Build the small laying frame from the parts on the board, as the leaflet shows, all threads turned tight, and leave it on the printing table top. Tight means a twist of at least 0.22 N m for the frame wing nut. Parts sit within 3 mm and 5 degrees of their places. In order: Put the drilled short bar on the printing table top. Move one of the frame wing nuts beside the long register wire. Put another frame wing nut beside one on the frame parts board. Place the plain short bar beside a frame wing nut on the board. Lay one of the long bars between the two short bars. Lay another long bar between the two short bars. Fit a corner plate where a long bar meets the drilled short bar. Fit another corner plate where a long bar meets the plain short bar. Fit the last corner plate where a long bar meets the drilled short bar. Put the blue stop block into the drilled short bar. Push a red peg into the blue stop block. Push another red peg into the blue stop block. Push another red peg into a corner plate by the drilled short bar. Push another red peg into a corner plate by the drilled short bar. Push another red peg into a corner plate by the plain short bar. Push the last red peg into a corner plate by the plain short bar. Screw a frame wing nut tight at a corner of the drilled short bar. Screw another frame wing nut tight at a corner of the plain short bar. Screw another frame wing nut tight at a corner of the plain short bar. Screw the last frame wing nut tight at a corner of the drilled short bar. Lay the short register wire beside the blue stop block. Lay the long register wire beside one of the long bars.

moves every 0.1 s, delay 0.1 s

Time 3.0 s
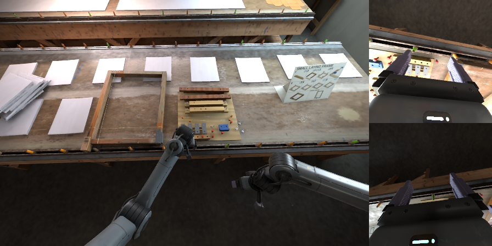C564 R576690256500600500400500497094e640595231 L503702305500600500400500497094e458648226 E498563

hold
B499498502
B498493509
B495486518
B493479527
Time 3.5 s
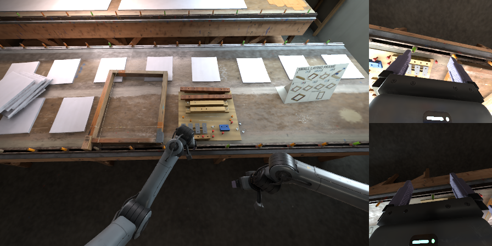C564 R577690257500600500400500494094e641595233 L502702304500600500400500494094e459648225 E498563

B491472536
B489465544
B487460551
B486455557
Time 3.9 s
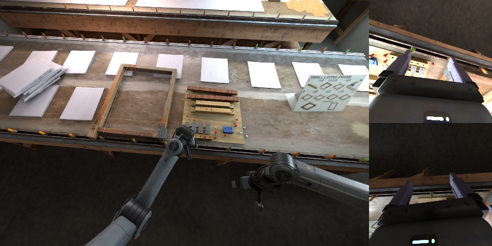C563 R570685263500600500400500494094e635590241 L496697310500600500400500494094e454643230 E498563

B485450563
B484446569
B484443573
B483440576
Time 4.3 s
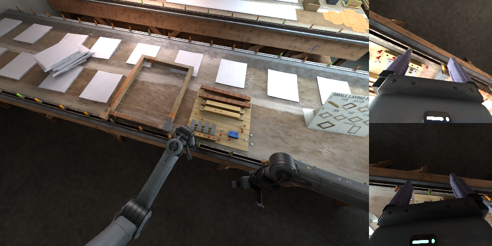C563 R576689263500600500400500491094e642594242 L500701308500600500400500491094e460647226 E498563

B483438578
B483437580
B482437580
B482438579
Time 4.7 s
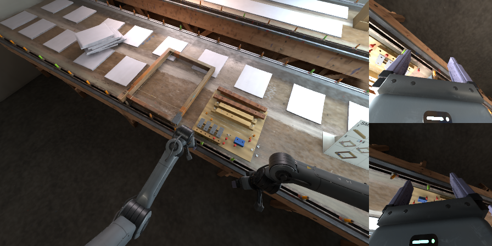C563 R577690264500600500400500493094e642595242 L502702311500600500400500493094e461648230 E498563

B483439577
B484441574
B484444571
B485448566
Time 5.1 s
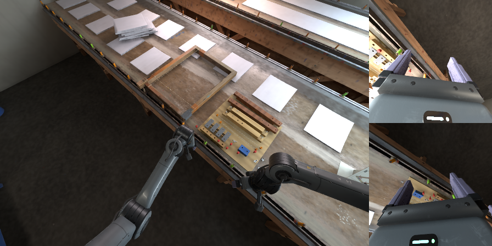C563 R577689262500600500400500492094e642594240 L501701307500600500400500492094e461647226 E498563

B486453560
B487458554
B489464547
B490470539
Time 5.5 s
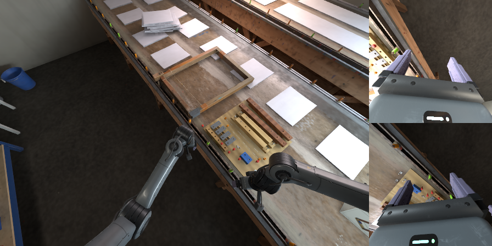C562 R575685266500600500400500494094e640591243 L501697313500600500400500494094e458643234 E498563

B492476531
B494486522
B497496513
hold
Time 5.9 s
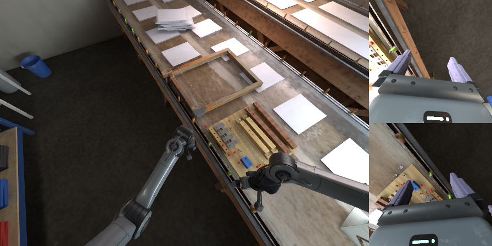C563 R571688262500600500400500496094e635594238 L498700311500600500400500496094e453646232 E498563

hold
hold
hold
hold
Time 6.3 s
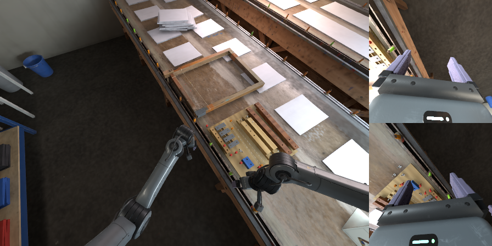C563 R571689261500600500400500497094e636594237 L499700311500600500400500497094e454647232 E498563

E498500
E484499
E459499
E427498
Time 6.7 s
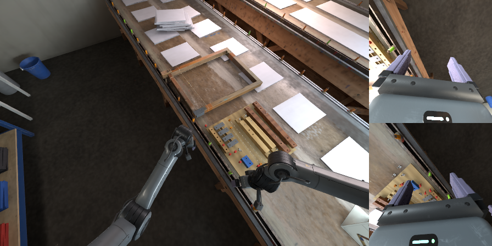C563 R571689263500600500400500495094e636594239 L497700311500600500400500495094e454647232 E492563

E397497
E372496
E355495
E346495
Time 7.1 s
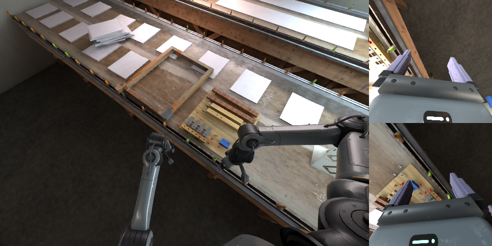C563 R556693286500600500410500457094e625598289 L470705302500600500410500457094e460651212 E465562

E348495
E359495
E379496
E406497
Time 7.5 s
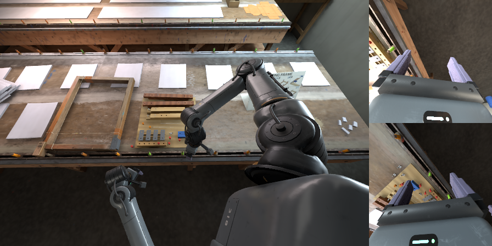C561 R510689307500600500455500411094e562594352 L431701266500600500455500411094e479647190 E429561

E439498
hold
hold
hold
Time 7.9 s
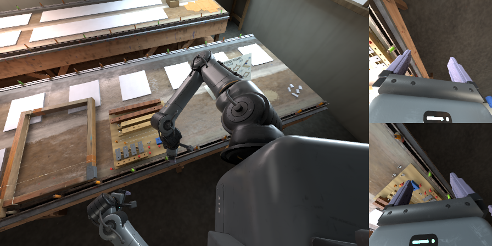C560 R485692311500600500487500401094e519597371 L424704247500600500487500401094e495650191 E417560

hold
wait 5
R499501499499500500500
R497501497
R497502497498500499500e500505498
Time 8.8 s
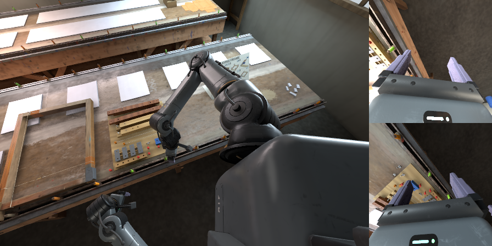C560 R483692311500600499489499401094e517597371 L424704246500600500489500401094e496650190 E417560

R496502496497499499500e502507497
R496502495497499499500e502507498
R494503494497499499500e500508497
R493503494496500499500e502508497
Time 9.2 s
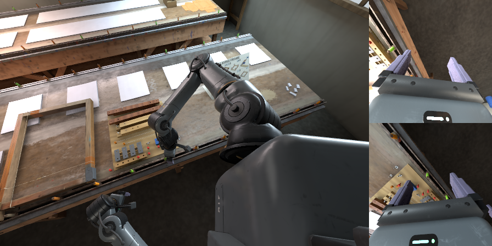C560 R482693309502600495490496401094e518600370 L424704246500600500489500401094e496650190 E417560

R493503494496500499500e503509497
R493504493495500499500e504510497
R492504492494500499500e505511497
R492504493493500499500e506512496
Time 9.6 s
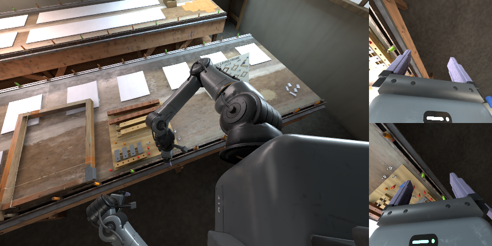C560 R478695306503599488490489401094e519605369 L424704246500600500489500401094e496650190 E417560

R492504493493501499500e507513495
R492504494492501499500e508512495
R492504495492502499500e510514494
R492504496491503499500e512515494
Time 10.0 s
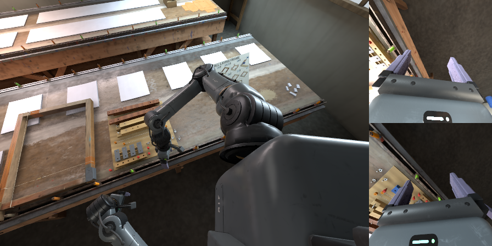C560 R474696303505597475488476404094e523611367 L424704246500600500489500401094e496650190 E417560

R493504497490503499500e513514494
R494504501490504499500e515514494
R495504503490505499500e518514493
R496505506490505500500e520514492
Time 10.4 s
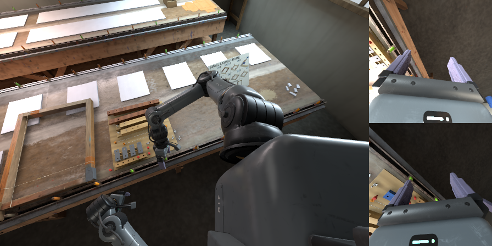C560 R471698302505592460481462409094e530617364 L424704246500600500489500401094e496650191 E417560

R498505510490506501500e522512492
R495508519494506503500e522511493
R482514538507499511500e515511492
R470519557520490517500e507512491
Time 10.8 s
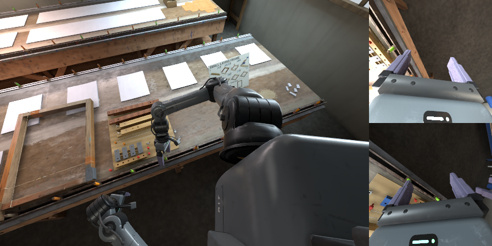C560 R469702309499588453478454414094e538623360 L424704246500600500489500401094e496650191 E417560

R469519568528486516500e503511491
R476515574531486512500e503511491
R486510577532486506500e504511490
R497506578533485499500e503512490
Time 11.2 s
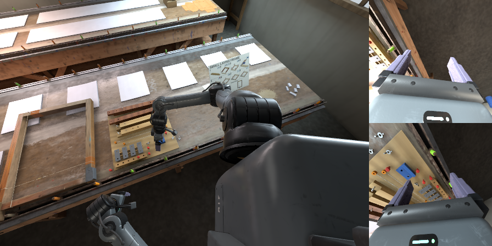C560 R458709340485598490503490401094e540627356 L424704246500600500489500401094e496650190 E417560

R507503577532486493500e504512489
R519499576530487487500e505511489
R531495571527488482500e505510489
R538498565520497481500e507512488
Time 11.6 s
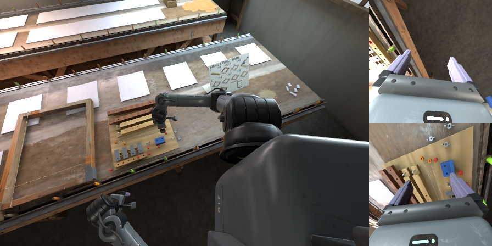C560 R463710373496595531526531409094e542632352 L424704246500600500489500401094e496650190 E417560

R545512557507515490500e510512486
R554525552499531500500e515511485
R557524550498535506500e516509487
R538507554500531512500e510504493
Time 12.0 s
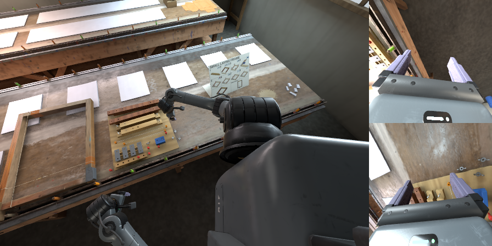C560 R484716398516592536504536407094e548637346 L424704246500600500489500401094e496650191 E417560

R519488561503526516500e504501498
R515479565505523518500e501499500
R523479563506522518500e502499500
R530481558507521517500e502500500
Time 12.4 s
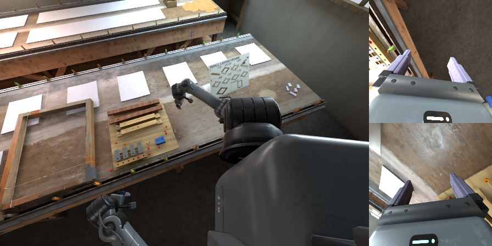C560 R496712424507594533460533415094e549637345 L424703246500600500489500401094e496650190 E417560

R533481554507521516500e501500500
R534481550508521515500e499500501
R537482545508520514500e498500500
R541486538507519514500e498501500
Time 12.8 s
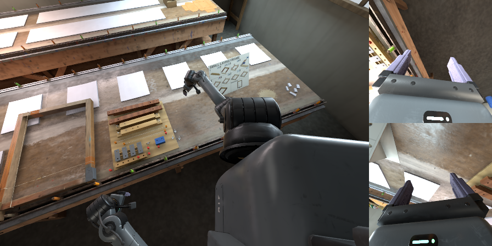C560 R512705447498591541429528435094e548637346 L424704246500600500489500401094e496650190 E417560

R543491531507519512500e499501500
R544495525506518510500e499501499
R544498519506517509500e498501499
R543502514505517509500e498501499
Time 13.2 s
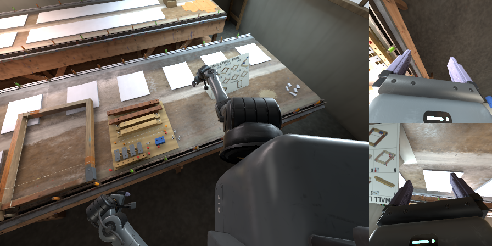C560 R531702460494586550410518460094e548637345 L424704246500600500489500401094e496650190 E417560

R541505509504516508500e498501499
R538507505503515506500e498502499
R535509501502514505500e498502498
R532511498502513504500e498502498
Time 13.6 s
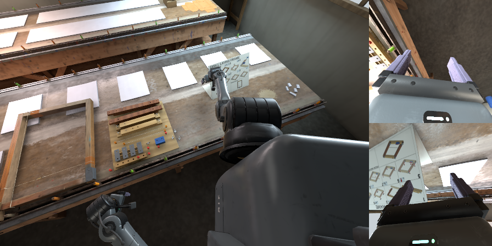C560 R552705463498583555401508485094e547637345 L424704246500600500489500401094e496650190 E417560

R529511495502511504500e499501498
R525511494501510503500e499501498
R522511494500509502500e499501499
R518510494500508502500e499501499
